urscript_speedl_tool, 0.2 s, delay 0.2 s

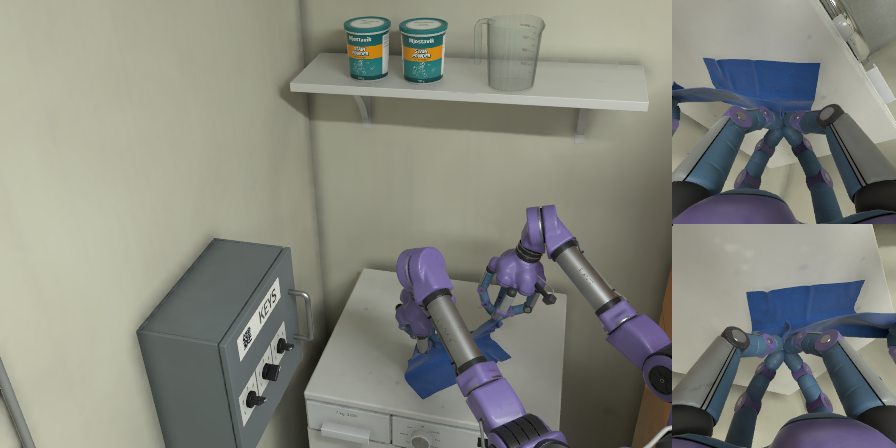R 328 1088 1375, -31 95 8, -90 -32 29, 4, tips 0 -14 175, 11 0 173, 0 10 173, -9 -2 172. L 155 1086 1286, 10 95 31, -27 32 -91, 5, tips 0 13 175, 12 -2 174, 1 -12 174, -9 1 173. Camera 2087, -3 51 86, 100 6 0

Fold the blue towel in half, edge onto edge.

speedl(in_tool([0.044, 0.003, -0.135, -0.20, 0.05, -0.01]), a=5) # right
rq_move(255) # right
set_thumb([0.000, 0.000, 0.000]) # right
set_index([0.000, 0.000, 0.000]) # right
set_middle([0.000, 0.000, 0.000]) # right
set_ring([0.000, 0.000, 0.000]) # right
speedl(in_tool([0.043, -0.005, -0.134, 0.20, -0.04, -0.01]), a=5) # left
rq_move(255) # left
set_thumb([0.000, 0.000, 0.000]) # left
set_index([0.000, 0.000, 0.000]) # left
set_middle([0.000, 0.000, 0.000]) # left
set_ring([0.000, 0.000, 0.000]) # left
